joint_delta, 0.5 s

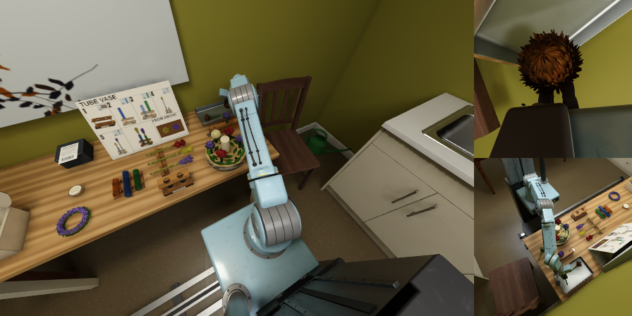R joints 14 67 -17 52 41 47 140, 820 -216 91, 58 12 -81, 29 90 34, 10. Torso joints 518. Base. Camera 5 150 696, 52 -27 -81, -47 -88 0

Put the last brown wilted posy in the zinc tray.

R491556469413467513519490 B500500500
